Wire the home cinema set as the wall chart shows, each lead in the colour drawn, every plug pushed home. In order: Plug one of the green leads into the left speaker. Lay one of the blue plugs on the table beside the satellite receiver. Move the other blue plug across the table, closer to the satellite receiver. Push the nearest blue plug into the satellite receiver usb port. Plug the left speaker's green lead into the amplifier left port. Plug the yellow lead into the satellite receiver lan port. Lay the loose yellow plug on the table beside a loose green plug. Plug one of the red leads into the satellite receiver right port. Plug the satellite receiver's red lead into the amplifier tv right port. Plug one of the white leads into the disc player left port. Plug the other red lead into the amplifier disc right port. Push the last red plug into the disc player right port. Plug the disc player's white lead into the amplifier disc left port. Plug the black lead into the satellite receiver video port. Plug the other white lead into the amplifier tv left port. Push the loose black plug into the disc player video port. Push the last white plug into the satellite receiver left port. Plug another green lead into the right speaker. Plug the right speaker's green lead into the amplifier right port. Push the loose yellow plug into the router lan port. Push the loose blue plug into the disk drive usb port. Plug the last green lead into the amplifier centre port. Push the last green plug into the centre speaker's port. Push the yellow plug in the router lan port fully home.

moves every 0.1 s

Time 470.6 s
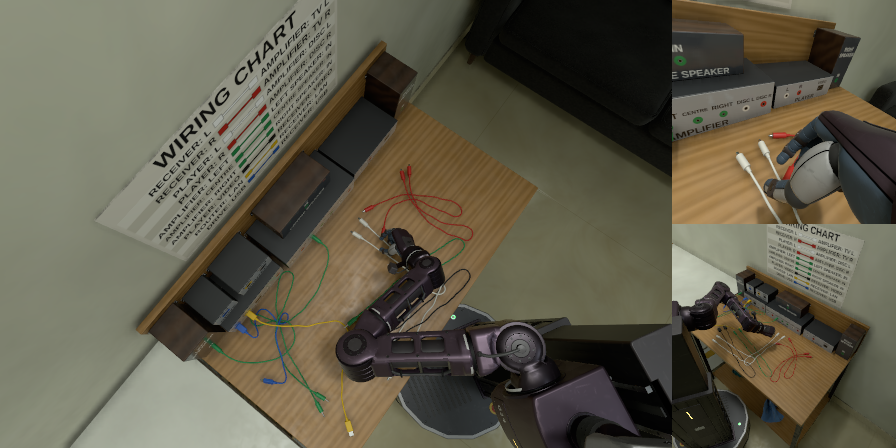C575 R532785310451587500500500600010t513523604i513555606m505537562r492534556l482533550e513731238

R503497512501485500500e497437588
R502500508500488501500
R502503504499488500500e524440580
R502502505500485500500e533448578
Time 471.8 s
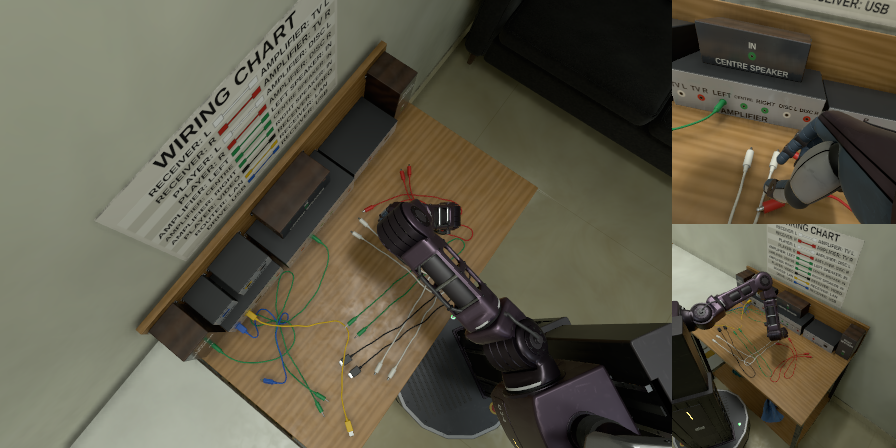C575 R535787323463586466432500573010t513523604i513555606m505537562r492534556l482533550e534699299

R502501511501482500500e513504513
R502501511500482500500e512505512
R502502512500482500500e514506513
R502502513500482500500e514506512
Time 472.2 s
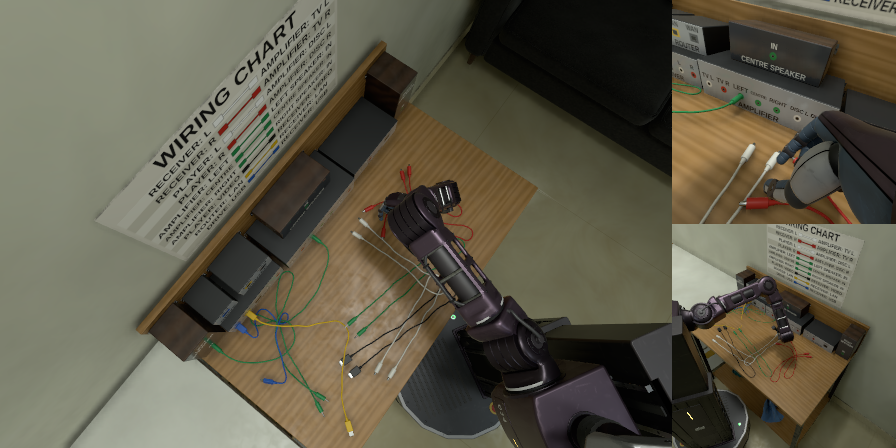C575 R536788328474586457415500552010t513523604i513555606m505537562r492534556l482533550e540701304

R501503512500482500500e515507512
R501504512500482500500e517508513
R502505512501482500500e518512514
R501509507501482500500e517512512
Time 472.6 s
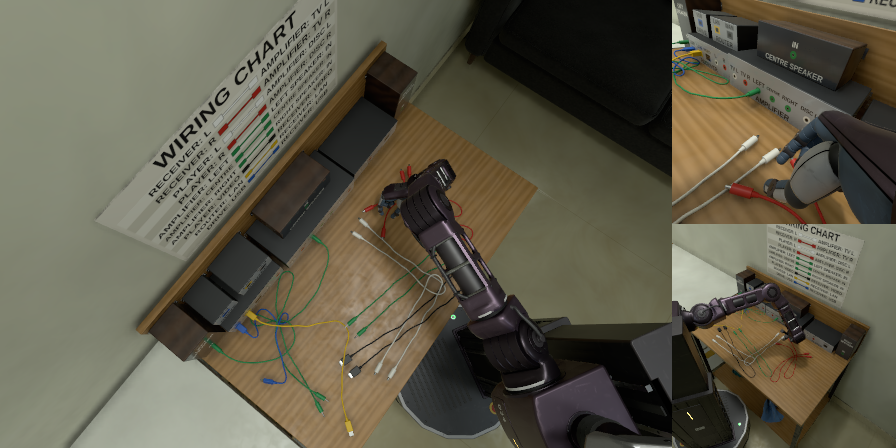C575 R537790333487587452403500526010t513523604i513555606m505537562r492534556l482533550e546704310

R500513500500483500500e517512511
R499509497500488500500
hold
hold
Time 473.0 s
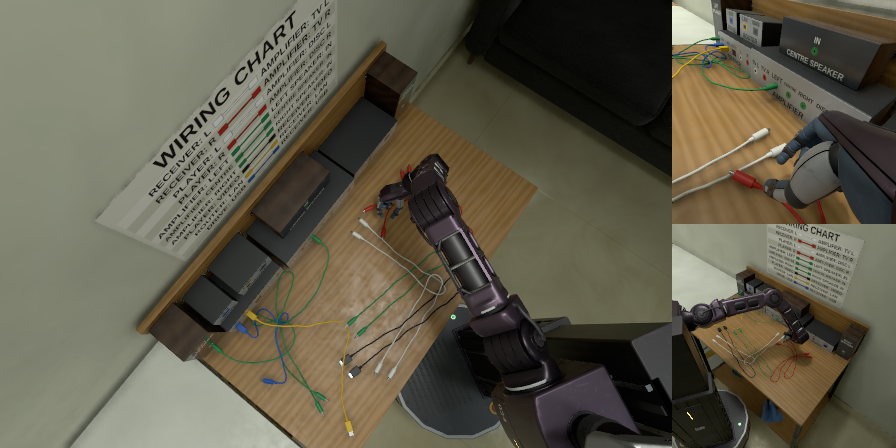C575 R537794333494586450401500512010t513523604i513555606m505537562r492534556l482533550e551708312

R500499499
hold
R500504495500501500500
R498513486500503500500e505501502
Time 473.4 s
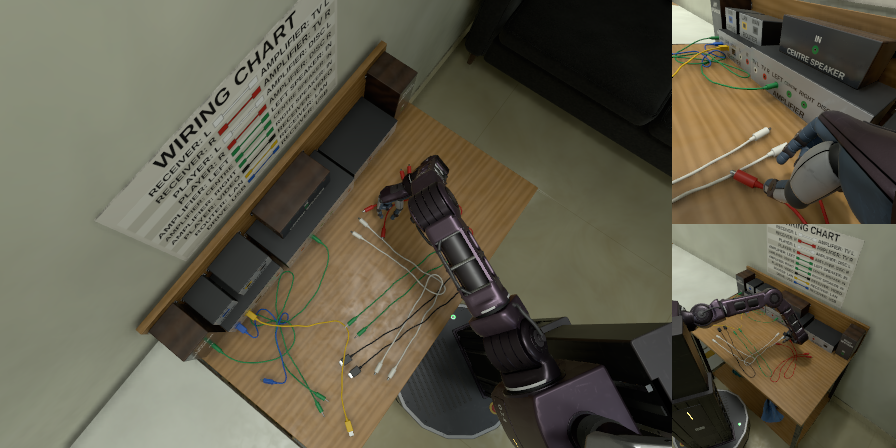C575 R537795332493586450401500514010t513523604i513555606m505537562r492534556l482533550e551708312

R496520480500503500500e506502503
R496521481501503500500
R498520486501502500500
R499518492
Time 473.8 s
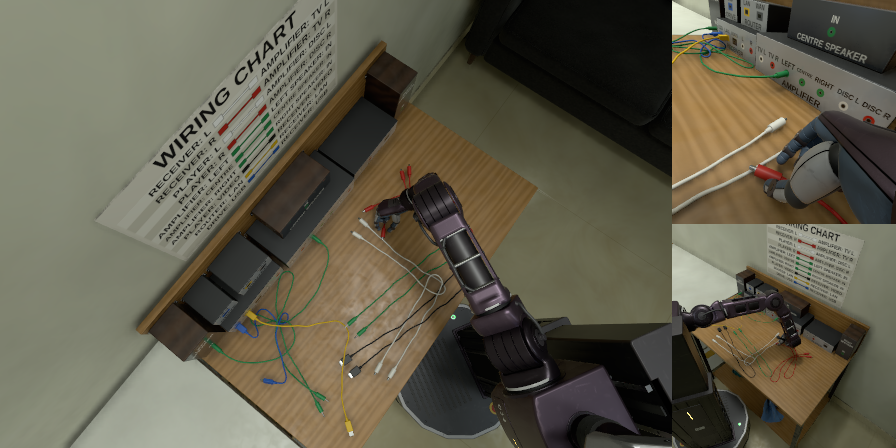C575 R536804325491587451402500517010t513523604i513555606m505537562r492534556l482533550e553710314

R500512497
R500505498
hold
hold
Rt499504500i500494500
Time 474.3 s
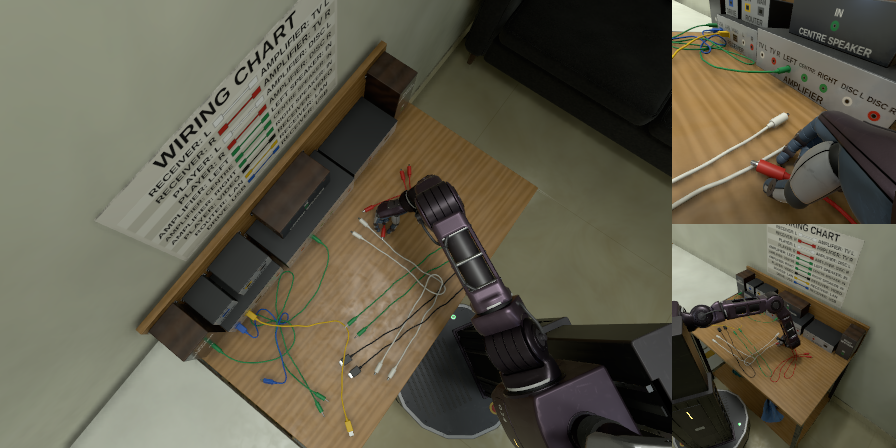C575 R535806325491587451401500517010t513523604i513555606m505537562r492534556l482533550e555711314

hold
Rt499505500i500493500
Rt500505500i501492499
Ri501491499
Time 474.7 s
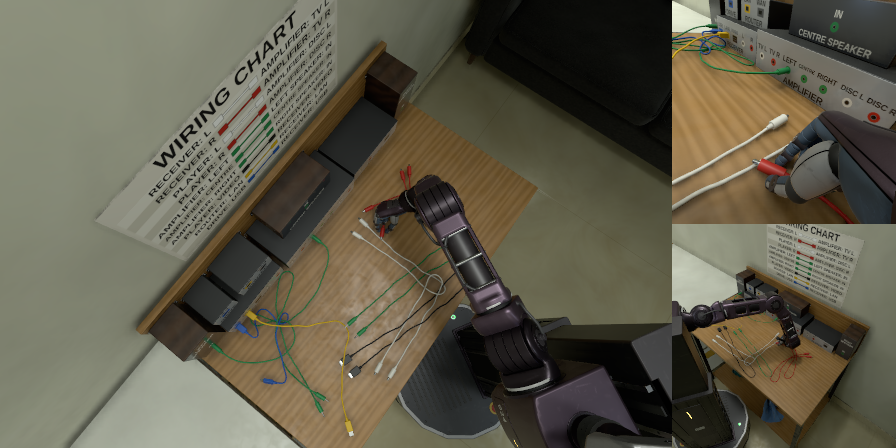C575 R535806325491587451401499517003t513528605i513551607m505537562r492534556l482533550e555711314

Rt500501500i501492499
Rt500506498i501490497m500500499r500500499l500500499
Rt501512496i503485494m500500497r500500498l500500498
Rt501517493i503481491r500500497l501500498
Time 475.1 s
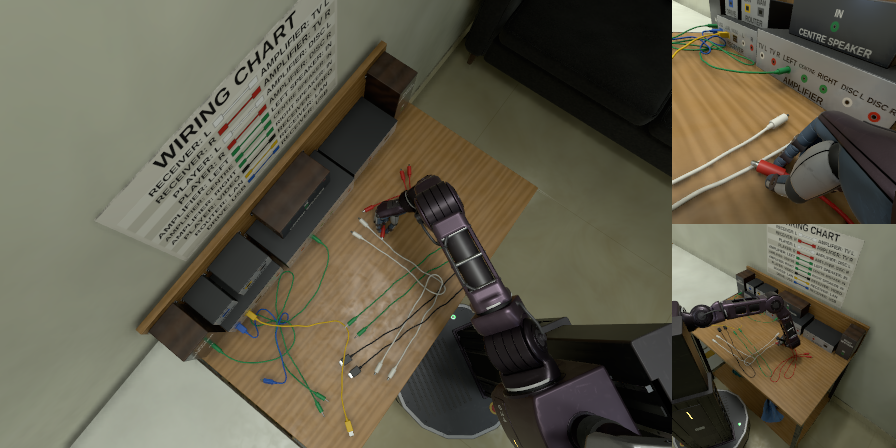C575 R535806325491587451401500517001t513529604i515549606m506537560r492534554l482533549e555711314

Rt501516494i503482492m500500497l501500498
Rm500500497r500500498l501501498
R500498499t501515495i494482492r500500498
R500493500t503514495i493482492m500500497r500500498l500500498
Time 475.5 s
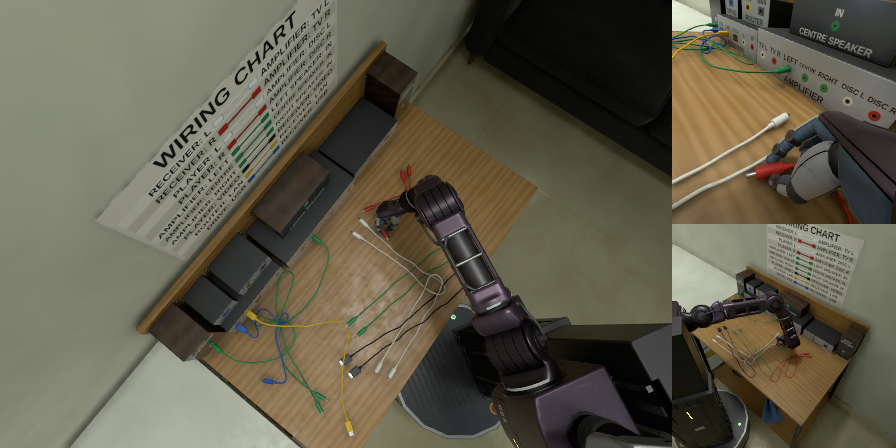C575 R536806324492587451401500517000t509530603i521546606m506537557r492534552l483534547e554711314

R500489499t506513496i493484493r500500498l500500498
R500487498t509508498i496490496m500500497r500500498
R500486499t507507498i498492497r500500498l500500498
R500487499t505508498m500501498r500501498l500501499
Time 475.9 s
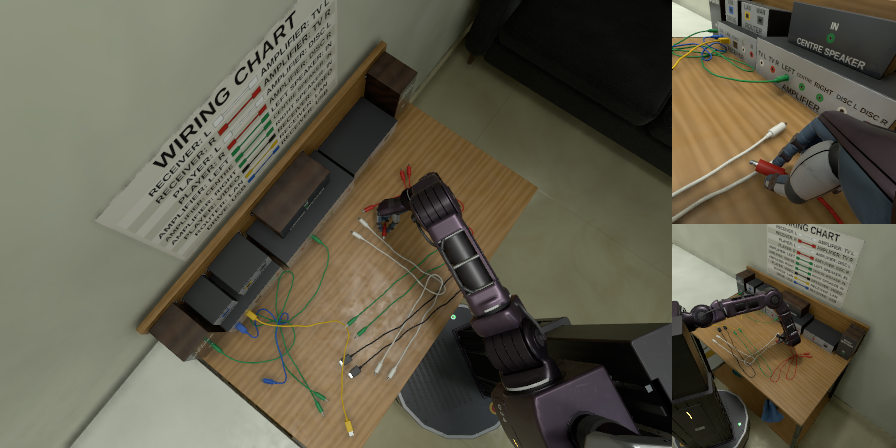C575 R535800325491587451402500517002t515527605i514548606m506537554r492534549l482533544e552707313

Ri499492497l500501499
R500498499t501509497m500501500
hold
hold
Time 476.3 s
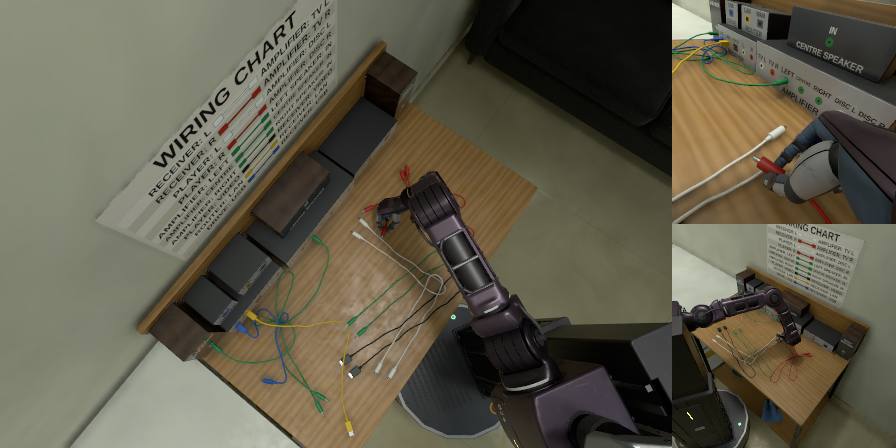C575 R535799325492587451401500517003t516528604i513549606m506538554r492534548l482534544e551706312

hold
hold
R500500498t499508498r499501500
hold
hold
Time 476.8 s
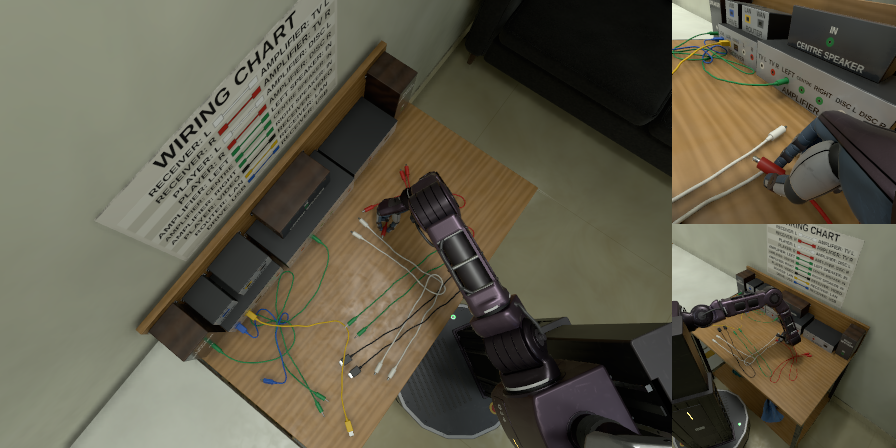C575 R535799324492587451401500517003t515528604i513549606m506538554r491535548l482534544e551706312

R500491499
R500481499
R499471498e492480493
R499465498e495472492
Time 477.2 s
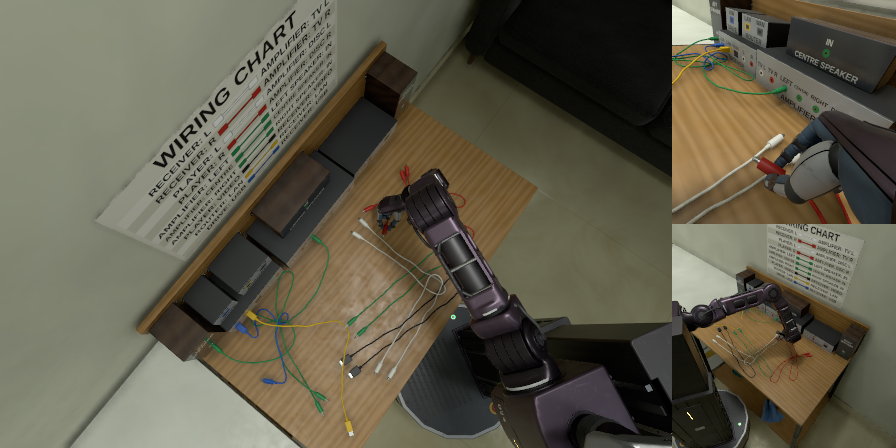C575 R535792324492587451401500517003t514528604i513549606m506538554r491535548l482534544e548701310

R500463499t500510497e499471493
R500466499t500511496i502489496r500501499e501474494
R500479499t500513496i502488496m500500499l500501499e502485497
R500493499t500514495i502486495
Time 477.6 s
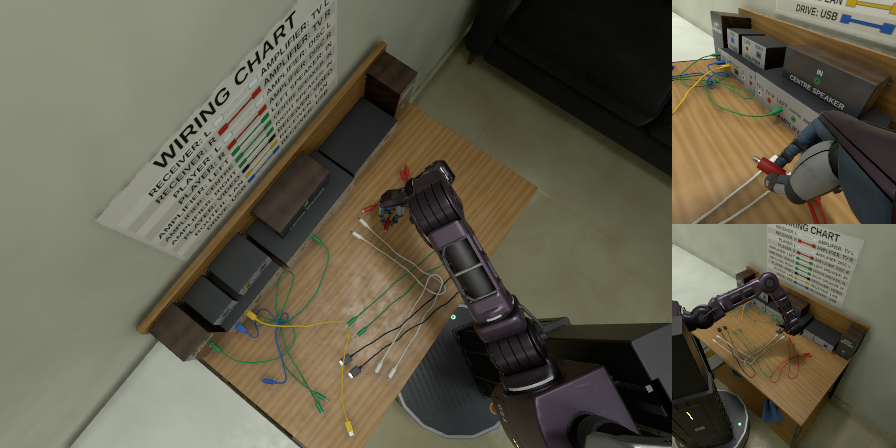C575 R535779324491587451402500517003t514528604i513549606m506538554r491536548l482535544e548690307

Rt500512496i502488495
Rt500508498i501491497
hold
Rm500500501 B504502500
